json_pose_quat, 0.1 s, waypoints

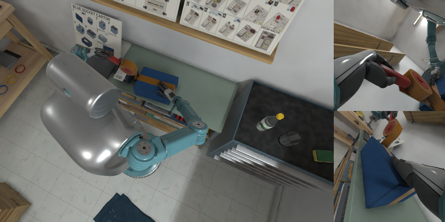R 424 11 903, 9 36 -93, 22 90 37, 30, tips 55 104 75, 27 143 97, 4 154 101. L 302 392 1113, 55 -74 -37, -16 35 -93, 17, tips 13 -30 124, 21 -61 126, 4 -63 126. Base. Camera 45 -369 2072, 24 24 -94, 69 -73 -1
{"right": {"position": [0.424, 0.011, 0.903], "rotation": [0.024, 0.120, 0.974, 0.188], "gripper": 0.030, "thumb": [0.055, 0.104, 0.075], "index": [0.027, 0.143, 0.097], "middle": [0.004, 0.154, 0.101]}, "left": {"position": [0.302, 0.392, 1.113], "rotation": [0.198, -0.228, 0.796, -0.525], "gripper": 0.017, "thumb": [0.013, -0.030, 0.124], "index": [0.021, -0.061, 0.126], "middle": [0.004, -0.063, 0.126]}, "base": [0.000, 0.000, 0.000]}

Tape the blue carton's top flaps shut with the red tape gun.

{"right": {"position": [0.423, 0.008, 0.894], "rotation": [0.020, 0.124, 0.978, 0.165], "gripper": 0.015, "index": [0.026, 0.138, 0.103], "middle": [0.005, 0.142, 0.113]}, "left": {"position": [0.303, 0.391, 1.103], "rotation": [0.199, -0.228, 0.793, -0.529], "gripper": 0.001, "thumb": [0.020, -0.058, 0.114], "index": [0.020, -0.041, 0.117], "middle": [0.004, -0.050, 0.119]}, "base": [0.000, 0.000, -0.001]}
